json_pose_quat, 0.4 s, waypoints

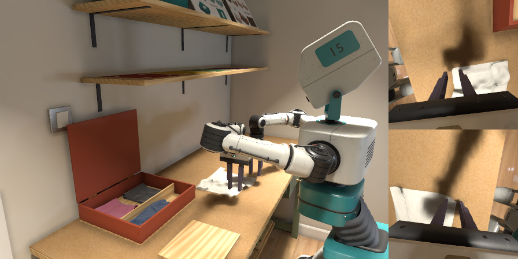R 411 -96 45, 0 0 -100, -100 -6 0, 34. L 402 109 47, -1 0 -100, 99 17 -1, 35. Base. Camera -179 1092 596, 62 -75 -25, -77 -63 -1
{"right": {"position": [0.411, -0.096, 0.045], "rotation": [0.001, 0.729, -0.685, 0.002], "gripper": 0.034}, "left": {"position": [0.402, 0.109, 0.047], "rotation": [0.004, -0.646, -0.764, 0.002], "gripper": 0.035}, "base": [0.000, 0.000, 0.000]}

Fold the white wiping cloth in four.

{"right": {"position": [0.411, -0.093, 0.019], "rotation": [0.001, 0.711, -0.703, -0.003]}, "left": {"position": [0.405, 0.111, 0.021], "rotation": [0.002, -0.648, -0.762, 0.001]}}
